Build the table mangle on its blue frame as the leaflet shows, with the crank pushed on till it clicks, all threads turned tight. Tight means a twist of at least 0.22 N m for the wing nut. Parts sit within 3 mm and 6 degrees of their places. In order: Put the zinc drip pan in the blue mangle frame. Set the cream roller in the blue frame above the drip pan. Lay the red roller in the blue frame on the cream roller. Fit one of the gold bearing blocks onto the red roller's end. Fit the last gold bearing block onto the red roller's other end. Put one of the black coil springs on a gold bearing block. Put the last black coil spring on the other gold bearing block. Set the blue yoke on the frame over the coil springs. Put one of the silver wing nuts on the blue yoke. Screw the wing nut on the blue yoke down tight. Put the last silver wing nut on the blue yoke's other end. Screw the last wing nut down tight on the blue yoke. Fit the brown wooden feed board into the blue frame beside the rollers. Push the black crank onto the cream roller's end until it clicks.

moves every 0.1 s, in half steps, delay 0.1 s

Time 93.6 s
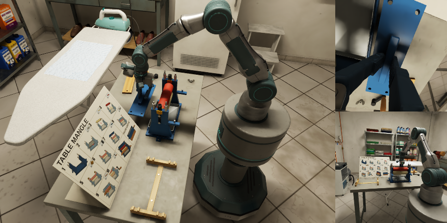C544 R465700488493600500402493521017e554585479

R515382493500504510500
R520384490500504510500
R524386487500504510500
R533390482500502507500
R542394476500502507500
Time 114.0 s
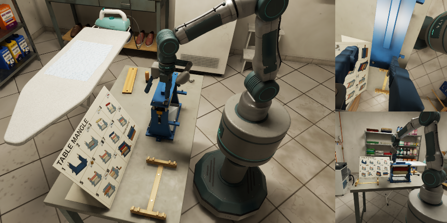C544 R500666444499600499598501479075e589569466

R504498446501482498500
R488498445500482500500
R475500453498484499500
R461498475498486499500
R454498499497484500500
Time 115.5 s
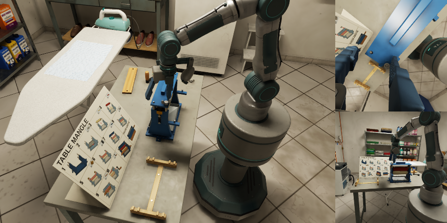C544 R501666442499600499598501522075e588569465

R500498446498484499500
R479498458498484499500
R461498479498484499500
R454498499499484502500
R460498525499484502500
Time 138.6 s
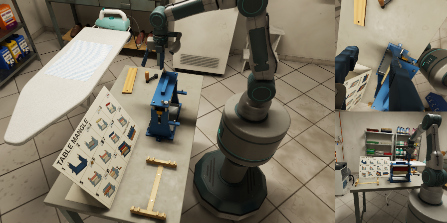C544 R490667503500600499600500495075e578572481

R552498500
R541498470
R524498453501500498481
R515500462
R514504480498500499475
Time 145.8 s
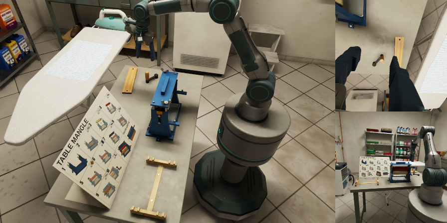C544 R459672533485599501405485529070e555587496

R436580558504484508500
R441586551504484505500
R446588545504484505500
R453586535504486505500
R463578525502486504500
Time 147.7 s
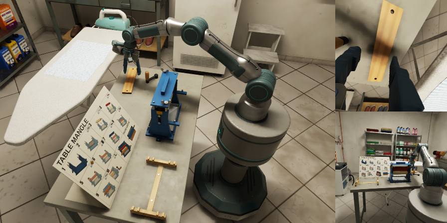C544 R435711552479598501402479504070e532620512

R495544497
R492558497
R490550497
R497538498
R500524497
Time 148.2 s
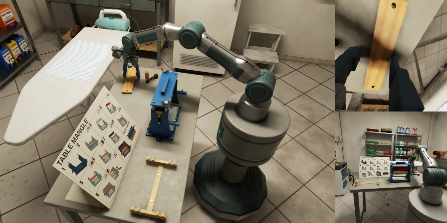C544 R434721552479598500402479504070e529626513

R501510498
hold
hold
R502496497500500500491
hold
hold
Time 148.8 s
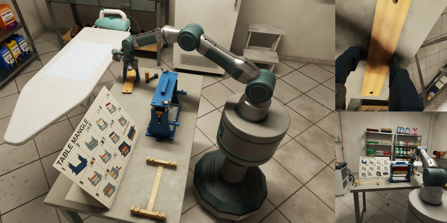C544 R433725552479598500402479504070e528628513

hold
hold
R503496500500500503460
R503496500500500503460
R501498498500500500490
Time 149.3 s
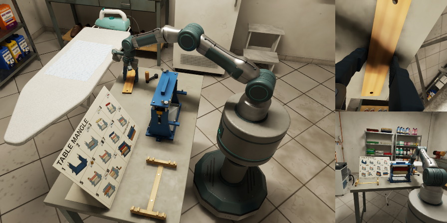C544 R433725552478598500402478504055e529627513

R501498498500500500490
R501498498500500500490
hold
hold
R502496497
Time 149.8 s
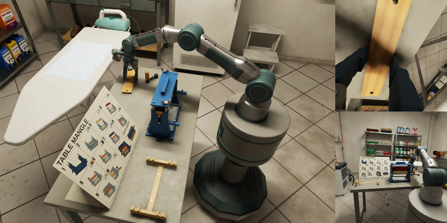C544 R433725552479598500402479504054e528628513

hold
hold
R501470498502502501500
R502442497502504504500
R507408493505508506500
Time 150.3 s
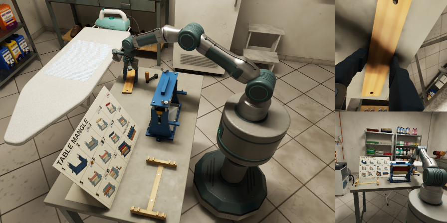C544 R433722552478598501403478504054e530624512

R517394487506510509500
R524384480506510509500
R533388474506510509500
R541394468505512506500
R547400462504512505500
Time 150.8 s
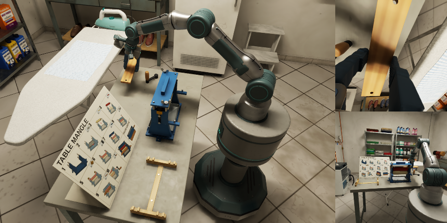C544 R437698549471596507405471511054e539606506

R553404457504510505500
R558410453503508507500
R562416448503508507500
R565420443503508507500
R569426441503506507500
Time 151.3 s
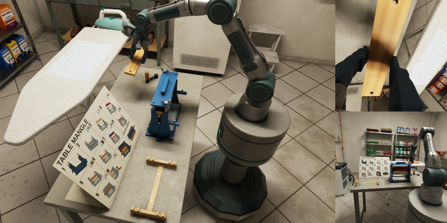C544 R451675538466593513408464518054e557585495

R573430439503506507500
R574436438501504508500
R574442435500504507500
R576446432500502507500
R577452430500502510500
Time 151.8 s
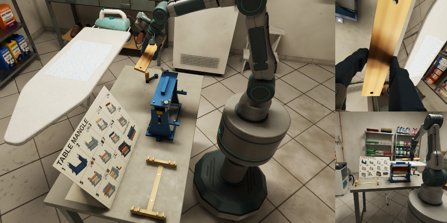C544 R470657521459590517413456522054e587570481

R580456429500502510500
R581462428500500510500
R579468424497498510500
R580474422497496510500
R580482422497494510500
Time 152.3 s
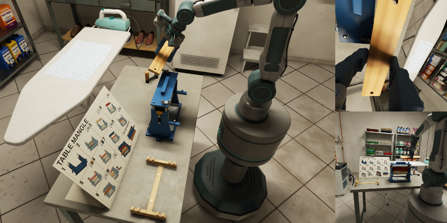C544 R490648503450585517418447522054e616566472

R578490418497492510500
R578502416496490509500
R573514415495486507500
R568532416493484503500
R557550418492484497500
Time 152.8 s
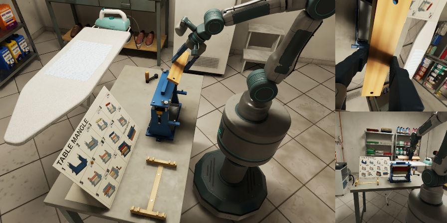C544 R510648482442580511421441516054e640570472

R541572426494486488500
R523588438497490480500
R500600456497496476500
R484602471499500474500
R473592486499504477500
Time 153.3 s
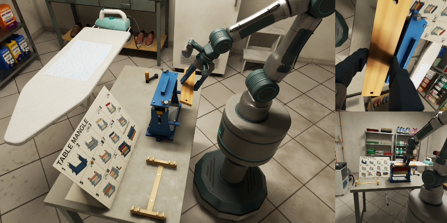C544 R517666467450586504414450512054e634568475

R472578495498506482500
R476560500499508487500
R480546503500506490500
R486530502500504493500
R490520503
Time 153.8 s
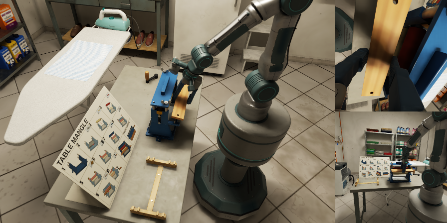C544 R510687466465594506408465517054e605566472

R496508502500502500500
hold
hold
hold
hold
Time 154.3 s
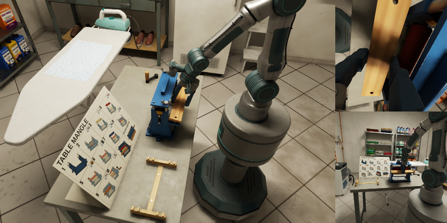C544 R509689466466594506408465518054e603567471

hold
R500498503
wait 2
R503496500
hold
R503502500500500497500
R498510499499500494500
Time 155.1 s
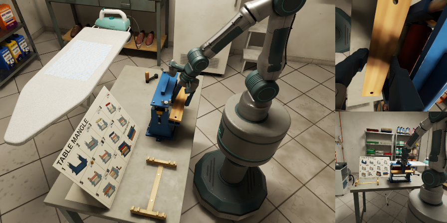C544 R509689466466594506408465518054e603567471

R497518500497500493500
R497522500497500493500
R502520501499500494500
R502514501501500496500
R503508500500500497500
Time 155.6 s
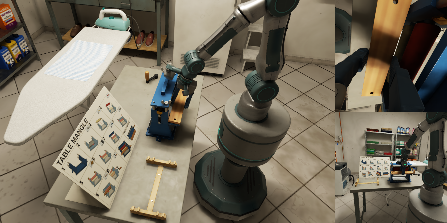C544 R508694466471596505406470519054e597567471

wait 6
R504498501
hold
hold
R504498501500500500510
R504498501500500500509
hold
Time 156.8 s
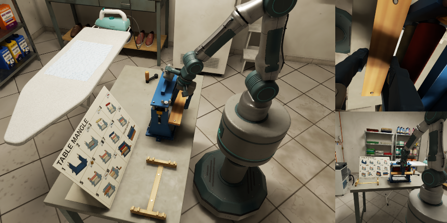C544 R508695466472596505406471518054e596568471

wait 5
R504498501
hold
hold
R504494501
R504490501
R506484499
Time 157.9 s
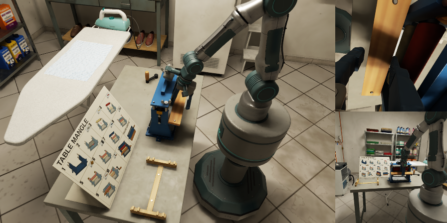C544 R508695466472596505406471518064e596568471

R504482501
R503486500
hold
hold
hold
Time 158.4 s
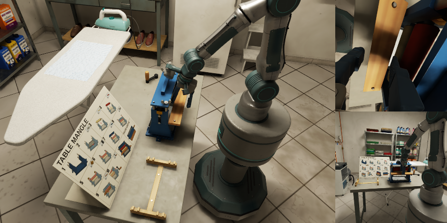C544 R508692466472596505406472518064e598567471

R517480497501492498479
R534462497504482498500
R558458505508464496500
R572472522512448494500
R568486556514442490500
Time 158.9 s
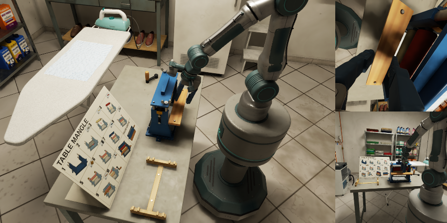C544 R514686466473596504404473505043e607566472

R551494586515446486500
R529500604512450484500
R512506610510450483500
R501512612507450483500
R492514610503448485500
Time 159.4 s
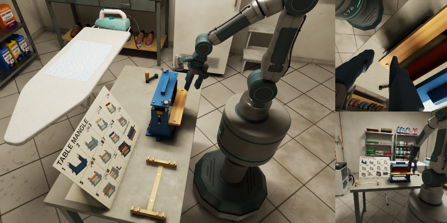C544 R525686489483598503413486454043e610566473

R485516610499446487500
R481516609498442489500
R475520607497438493500
R471520605496436499500
R468522600495434504500
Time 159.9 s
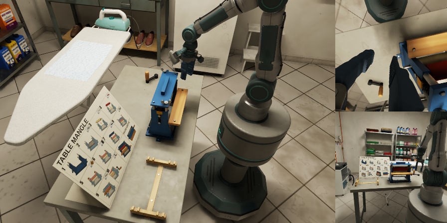C544 R520690516492599494445491417043e591569485

R464524598494434505500
R460524590496434509500
R459524584496434512500
R458524579497434515500
R455526573497434518500
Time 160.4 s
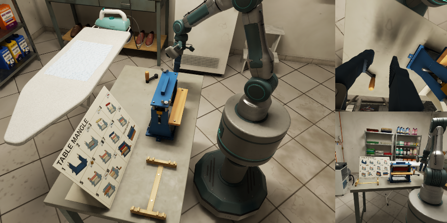C544 R510697540491598484501484401043e575578504

R452528567498434520500
R451528561499436522500
R449530554501438523500
R449530547504438522500
R450528535504444522500
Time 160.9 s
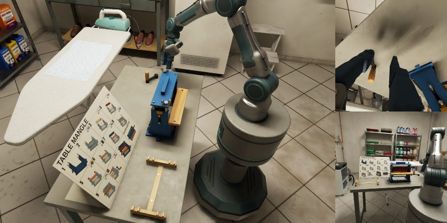C544 R497705557486596475556487418043e564591519

R455526525503452520500
R464522516503460517500
R471518509502468514500
R480510503501478508500
R487506501501486506500
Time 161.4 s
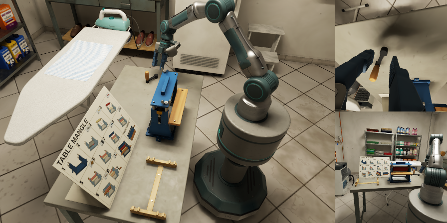C544 R487711562482594471584499445043e558600525

R494502498
R498498499500498503500
hold
hold
hold
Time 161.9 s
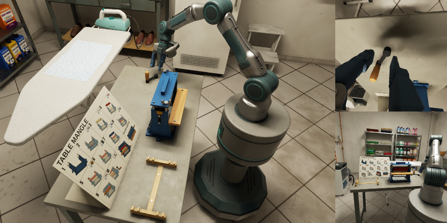C544 R486712562482594470586500449043e557601525

hold
R501496496
hold
R501496496
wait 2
R497518490
R490540483501500498500
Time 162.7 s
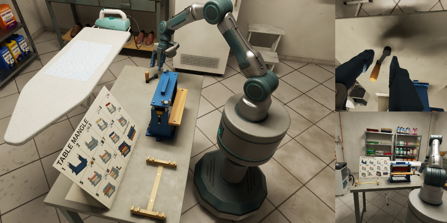C544 R486712562482594470586500449043e557601525

R488552479
R488548482
R495534487
R497522490
R498508496
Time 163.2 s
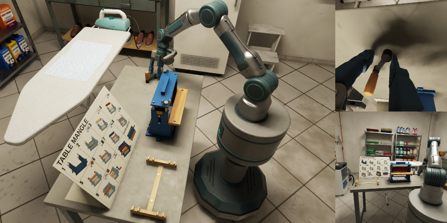C544 R483724558483594470586500449043e552606526

hold
R501498498
R502498497502500501460
R501498498500500500460
R501496498500500500460
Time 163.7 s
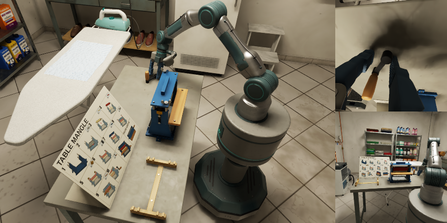C544 R483725558483594471586500449043e552606526

hold
R502496497500500500475
hold
hold
hold
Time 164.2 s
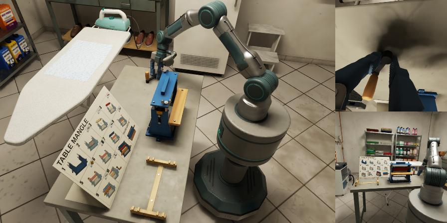C544 R483725558483594470586500449025e552606526

R500484497513500489500
R496472495526500474500
R491458489540498462500
R489452485547498452500
R484448484552500448500
